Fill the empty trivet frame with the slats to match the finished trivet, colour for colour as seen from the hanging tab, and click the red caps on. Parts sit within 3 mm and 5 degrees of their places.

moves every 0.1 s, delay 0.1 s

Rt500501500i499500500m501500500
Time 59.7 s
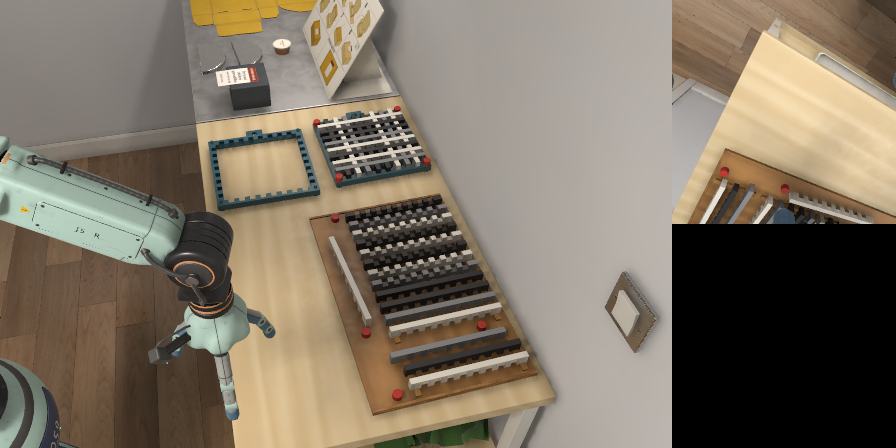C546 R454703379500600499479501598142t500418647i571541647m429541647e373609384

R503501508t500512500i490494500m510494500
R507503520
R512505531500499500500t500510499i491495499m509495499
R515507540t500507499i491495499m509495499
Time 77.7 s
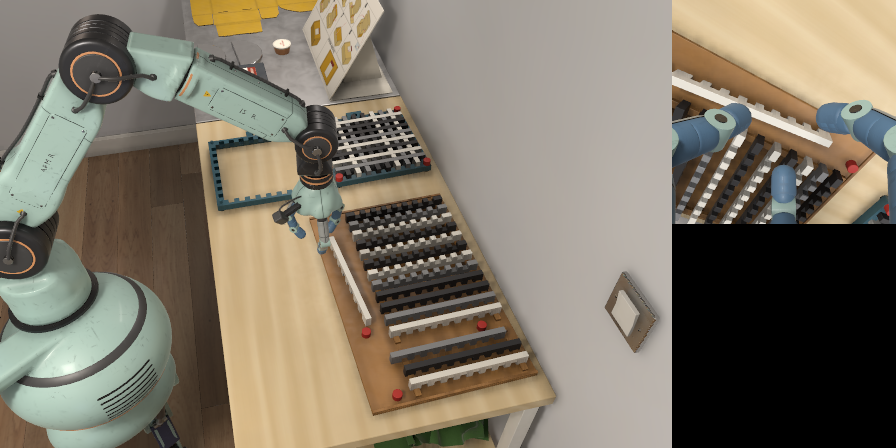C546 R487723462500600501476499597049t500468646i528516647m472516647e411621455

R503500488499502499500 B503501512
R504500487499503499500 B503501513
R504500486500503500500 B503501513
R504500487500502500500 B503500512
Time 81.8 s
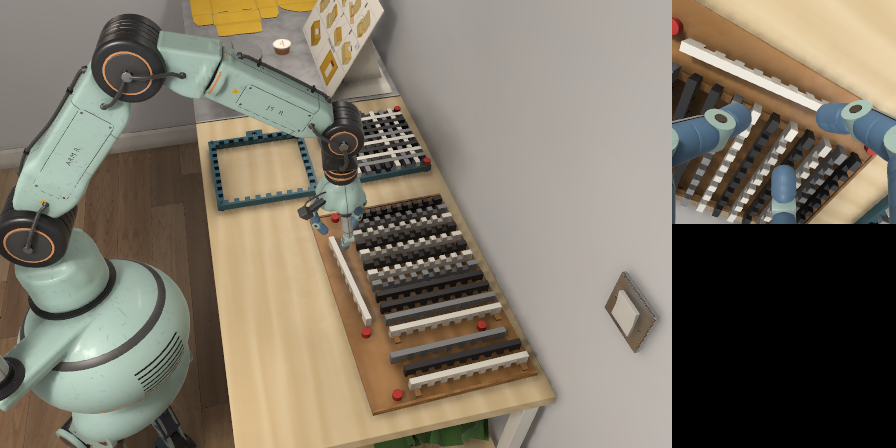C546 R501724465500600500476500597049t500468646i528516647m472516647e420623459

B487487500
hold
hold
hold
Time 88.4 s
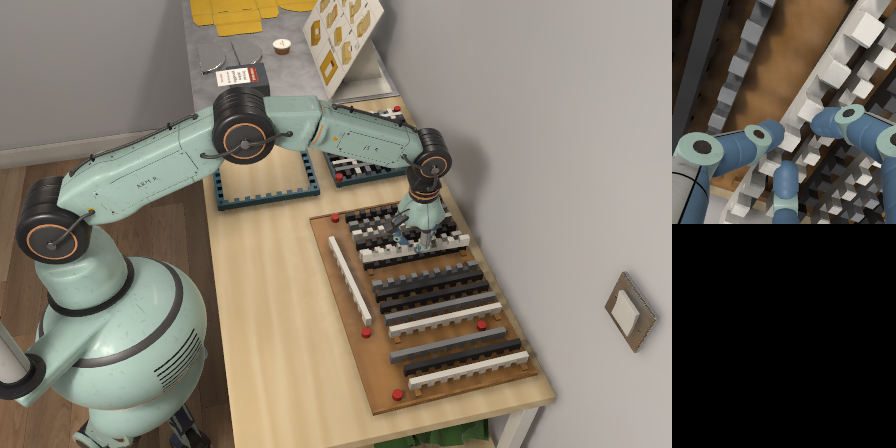C546 R539747479501600500485500599027t500491646i523515646m477515646e457659466

R471495535500518501500
R471498536500519500500
R471499535500518500500
R470499536500518501500
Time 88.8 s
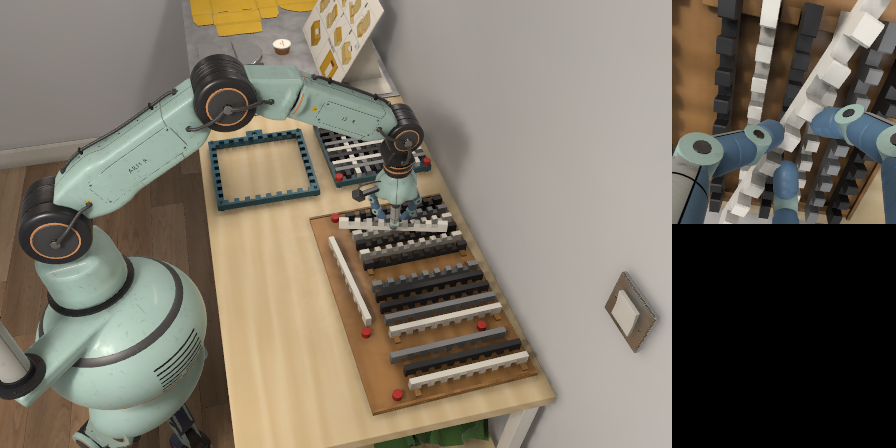C546 R527745494501600500512500599027t500491646i523515646m477515646e449649474

R471500536500518501500
R471500536500518500500
R471500535500518500500
R471500536500519501500
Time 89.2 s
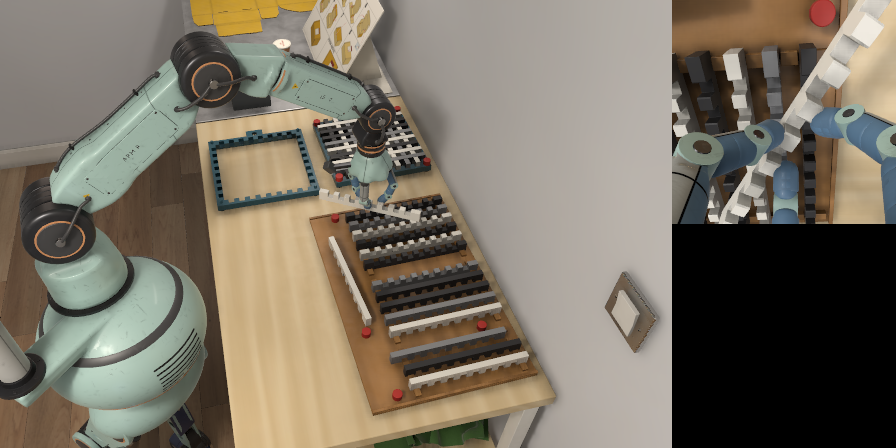C546 R514745510501600499538500592027t500491646i523515646m477515646e441643483

R472500535500518501500
R471500535500518500500
R470499535501519500500
R472499535501518500500
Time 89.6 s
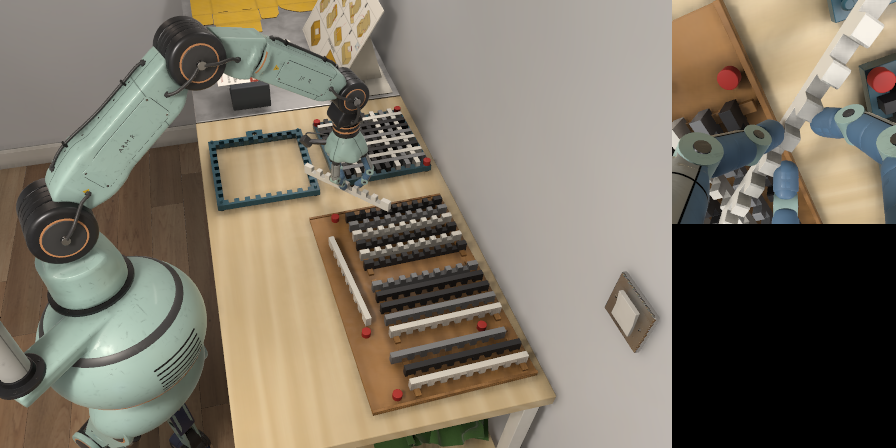C546 R502745526501600499562500578027t500491646i523514646m477515646e434640491

R471500536500518501500
R471500536500518501500
R471500536501519500500
R471501536501519500500
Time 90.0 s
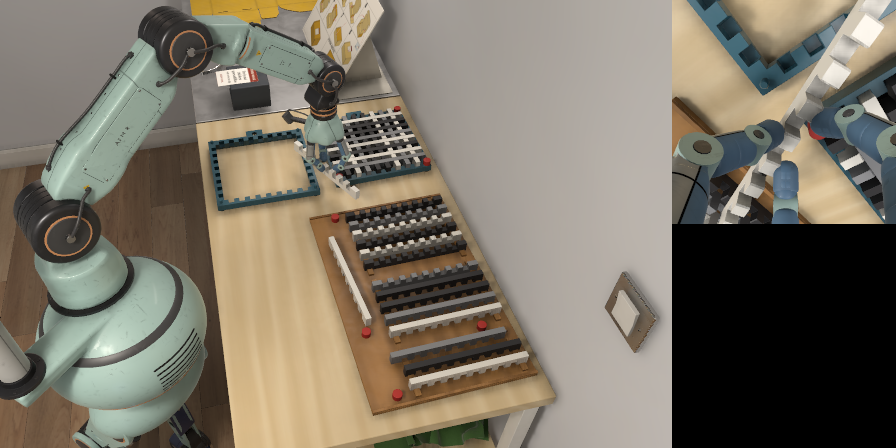C546 R489745542501600499581500558027t500491646i523514646m477515646e427639499

R471502535500518500500
R472504535500517500500
R473506533500517500500
R477508528500515500500
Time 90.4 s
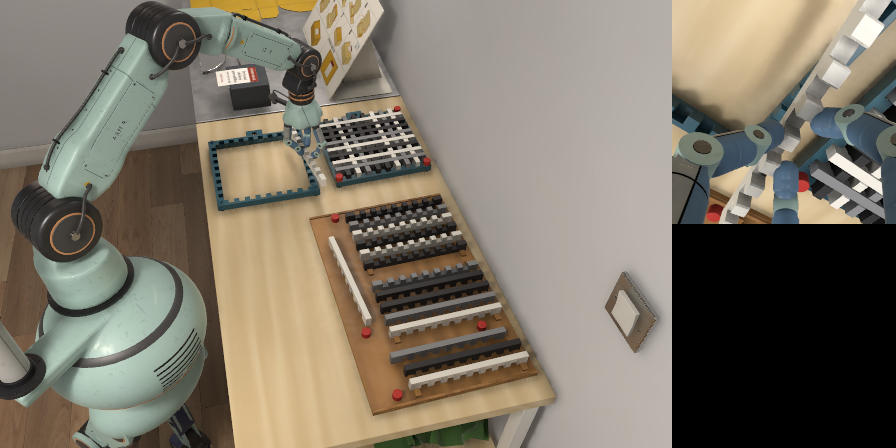C546 R477746558501600499594499534027t500491646i523514646m477515646e420640507

R486513518501509500500
R494518508501504501500
R499513501
hold
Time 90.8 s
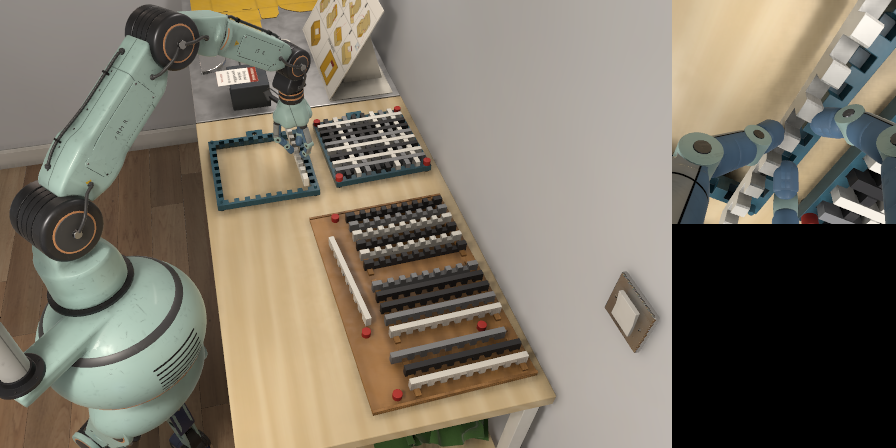C546 R472752564500600499597500522027t500491646i523514646m477515646e418644512

hold
hold
R501502500500502500500
R501504501500503500500
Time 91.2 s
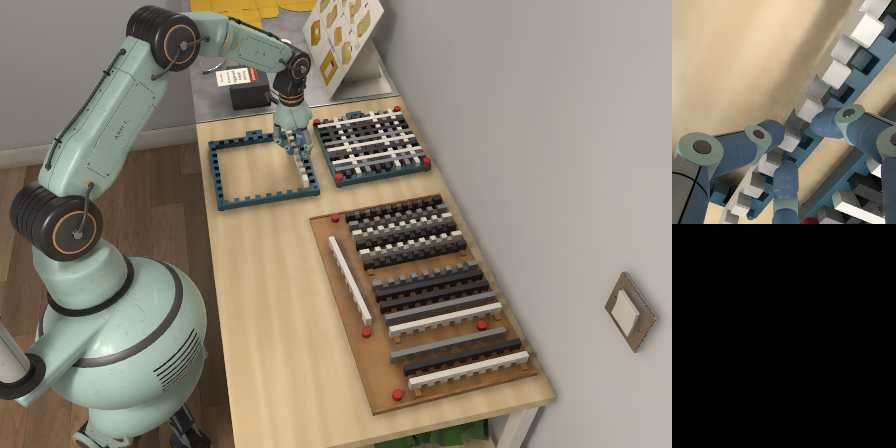C546 R472752564500600500597500522027t500491646i523514646m477515646e419645512

R501504501
R500503500
R500503500
R500504500
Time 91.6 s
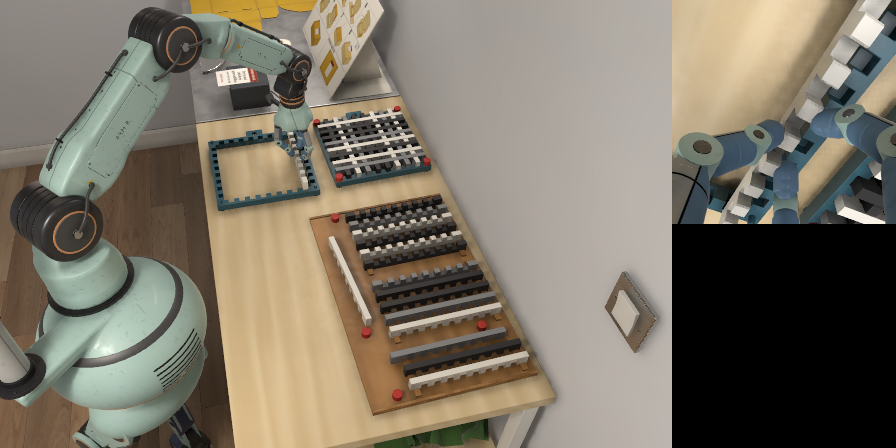C546 R472754565500600500598500520027t500491646i523514646m477515646e419646513

R500504500
R500504500
hold
hold
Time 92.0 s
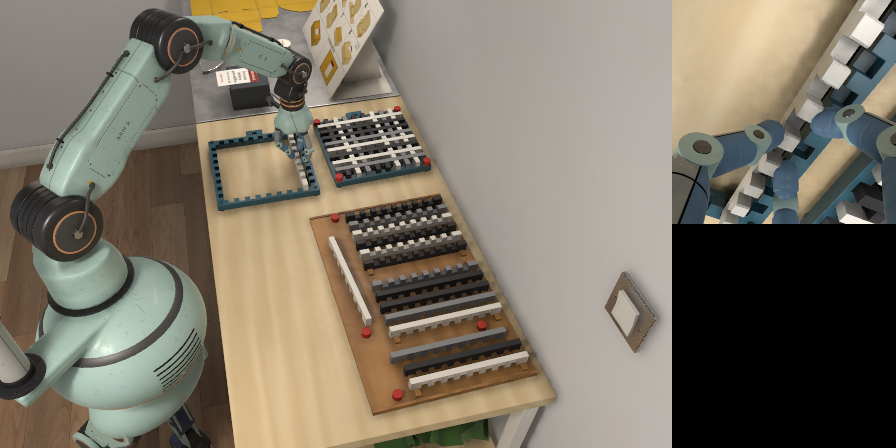C546 R472756565500600500598500520027t500491646i523514646m477515646e420647513

hold
Rt500493500i508505500m492505500
Rt500490500i512507500m488507500
Rt500488499i512507499m488507499
Rt500496500i506503500m495502500
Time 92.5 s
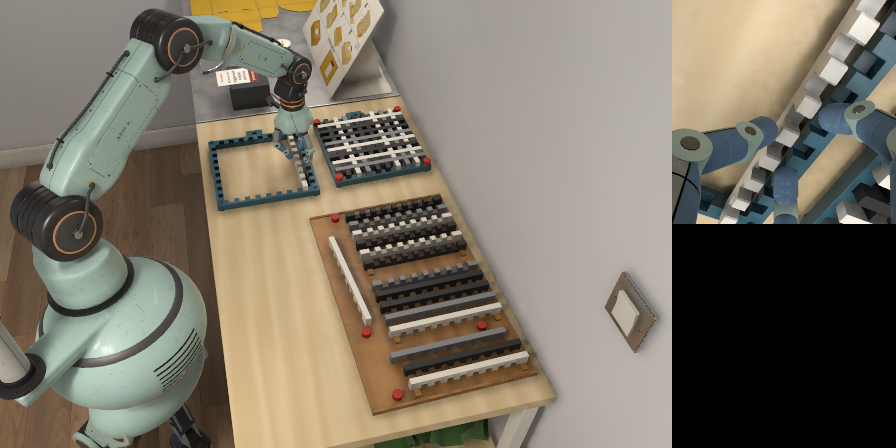C546 R472756565500600500598500520043t500484646i531519646m469519646e420647513

Rt500503500i498498500m502498500
Rt500506501i495497501m504496501
Ri495497501m504497501
hold
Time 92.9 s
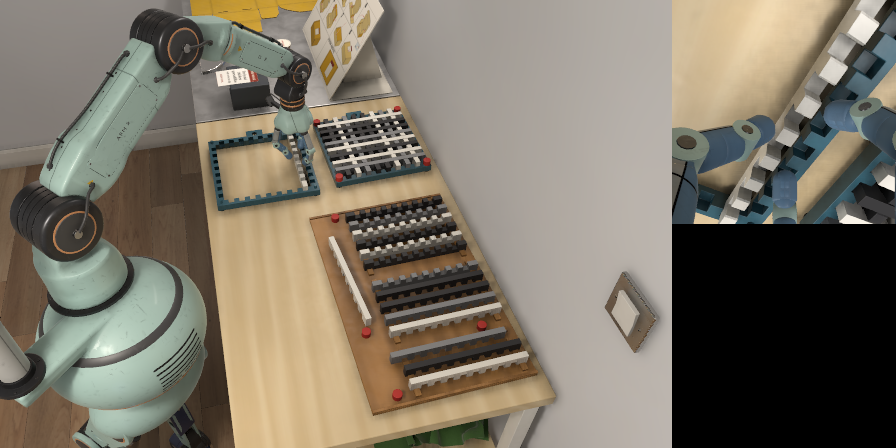C546 R472756565500600500598500520041t500486647i531518647m469518647e420647513

Ri499499500
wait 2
R501489499500501500500
R503479498500502500500
R510478491500508499500
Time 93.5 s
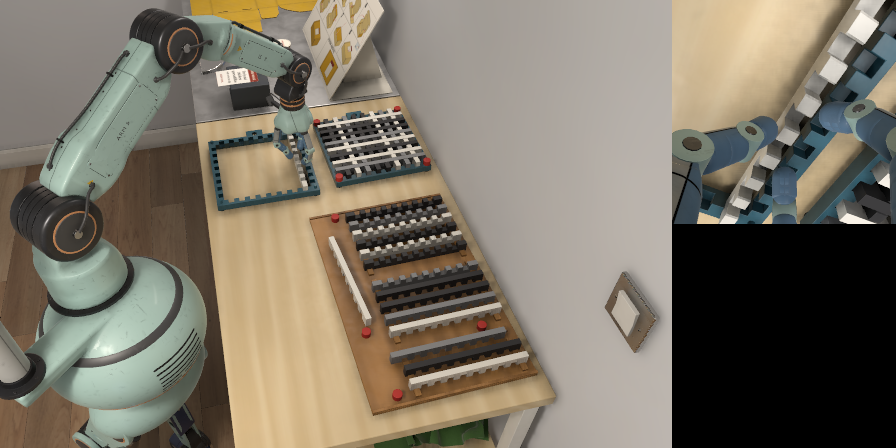C546 R473753564500600500598500519039t500486647i529517647m470517647e419644512

R518486484500513500500
R524491480500516500500
R526494479500518500500
R526495479500519500500
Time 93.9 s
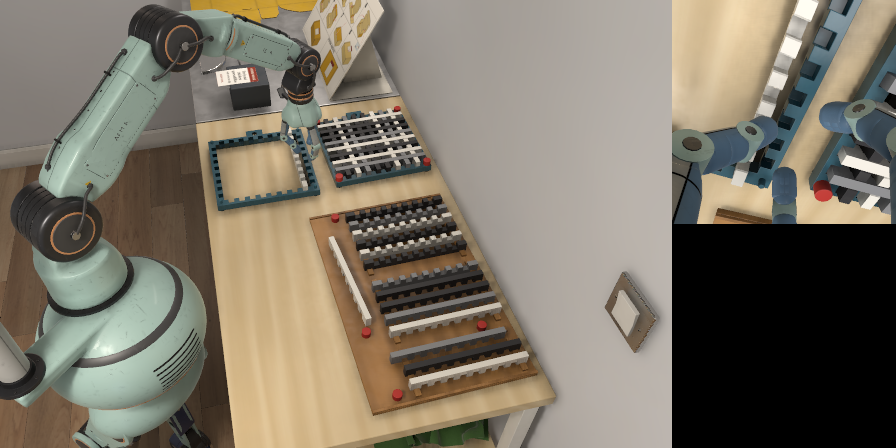C546 R479747558501600500600499503039t500486647i529517647m470517647e421642508

R526496479500518500500
R526498478500518500500
R527499478500519500500
R526500478500518500500
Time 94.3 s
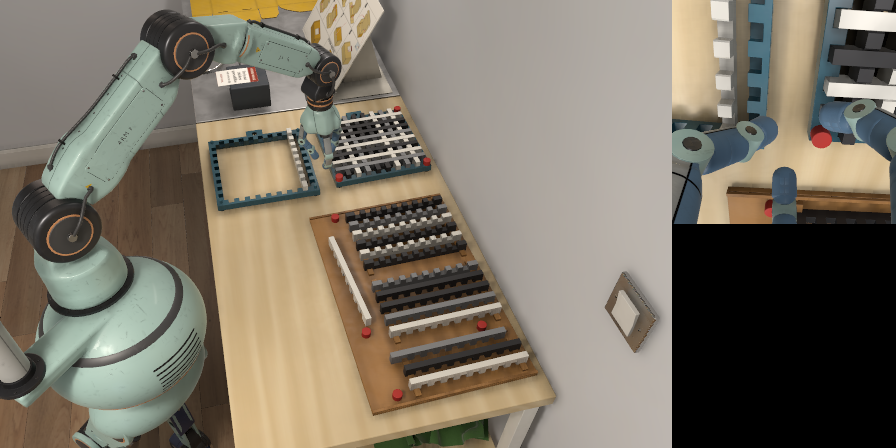C546 R490745549500600500597500475039t500486647i529517647m470517647e427643503

R526500478499518500500
R527500478499519499500
R526501478500519499500
R525500479500518500500
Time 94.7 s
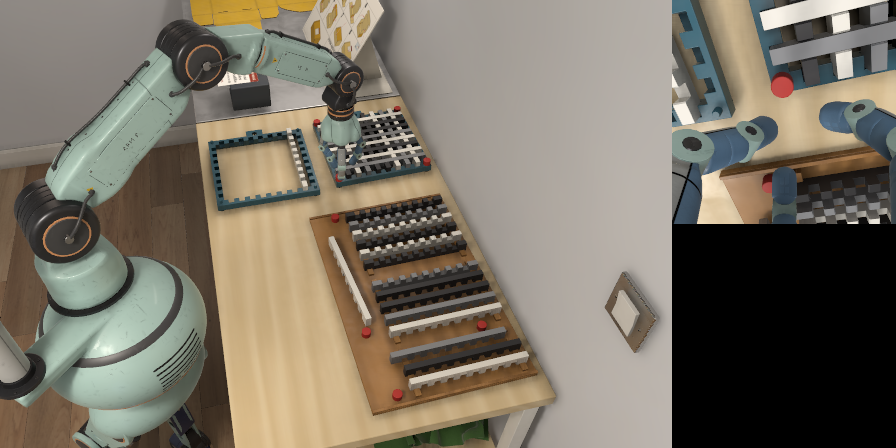C546 R502745539501600499586499449039t500486647i529517647m470517647e434646498

R526499479500518500500
R526501479500518500500
R526501478500518499500
R526501478500518499500
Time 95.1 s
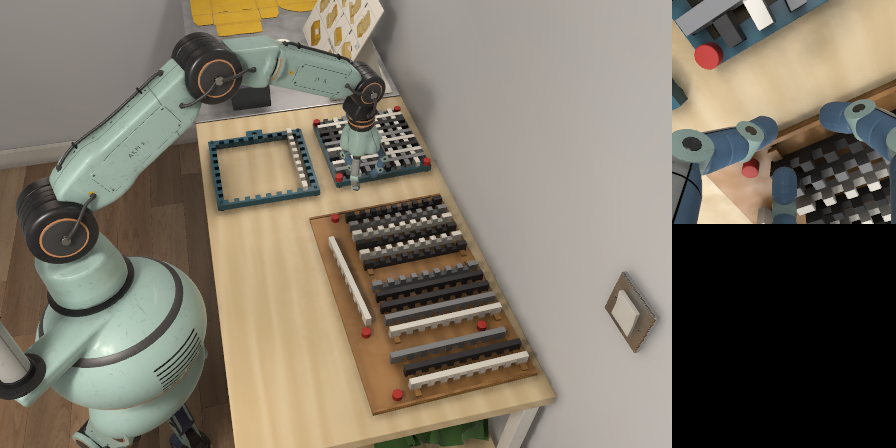C546 R513745529500600500569500427039t500486647i529517647m470517647e441650493

R526501479500518500500
R527503478500519500500
R526504479500518500500
R524504479500517499500
